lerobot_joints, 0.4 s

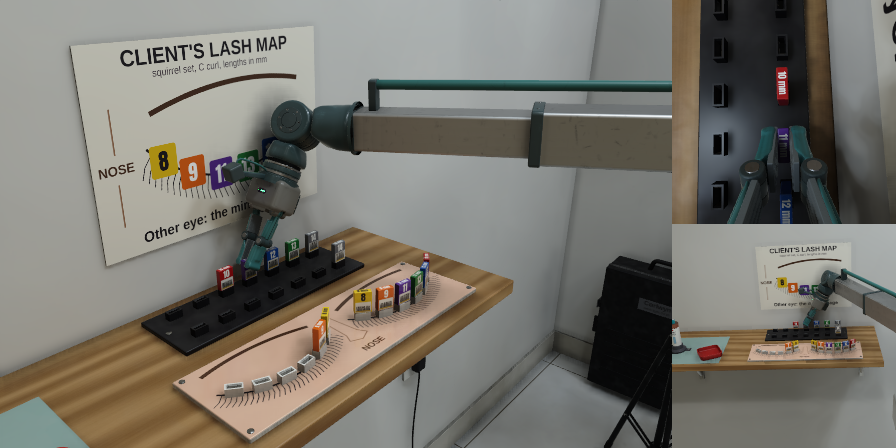R joints -23 88 252 242 29 -77 109, 925 492 44, 0 51 -86, 100 0 0, 8. Torso joints 655. Camera 215 1049 461, 63 -68 -37, -73 -68 -1
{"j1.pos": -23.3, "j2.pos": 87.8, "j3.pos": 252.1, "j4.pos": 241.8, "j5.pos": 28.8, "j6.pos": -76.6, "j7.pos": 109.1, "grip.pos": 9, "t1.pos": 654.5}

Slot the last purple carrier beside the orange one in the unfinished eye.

{"j1.pos": -23.3, "j2.pos": 89.0, "j3.pos": 250.9, "j4.pos": 240.7, "j5.pos": 28.7, "j6.pos": -77.6, "j7.pos": 109.8, "grip.pos": 0, "t1.pos": 654.6}
